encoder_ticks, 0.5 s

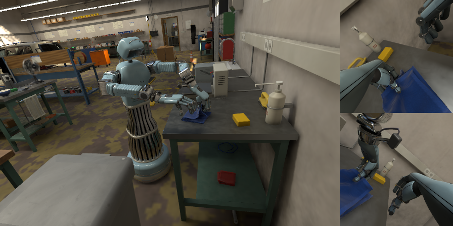R joints 93 47 -80 64 109 -19 -13, 773 -9 995, 22 22 -95, 73 61 31, 52, tips 16 55 128, 25 124 128, 7 124 128, -11 124 122, -27 127 106. L joints 95 40 -72 58 65 -80 67, 725 143 935, -28 -15 -95, -84 -44 32, 0, tips 16 -78 125, 24 -94 128, 8 -95 128, -11 -90 122, -28 -93 106. Torso joints 314. Camera 1452 -525 1417, -77 46 -44, 56 82 -12
3104,2582,1143,2780,3288,1827,1906,52,16,55,128,25,124,128,7,124,128,-11,124,122,-27,127,106,3127,2506,1234,2713,2788,1132,2815,0,16,-78,125,24,-94,128,8,-95,128,-11,-90,122,-28,-93,106,314

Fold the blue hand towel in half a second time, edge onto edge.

3309,2619,781,2929,3187,2033,2335,69,16,46,128,25,132,127,7,132,127,-11,133,122,-27,135,106,3161,2559,1266,2865,2807,1028,2892,0,19,-102,116,21,-79,122,6,-86,124,-11,-91,122,-28,-93,106,317
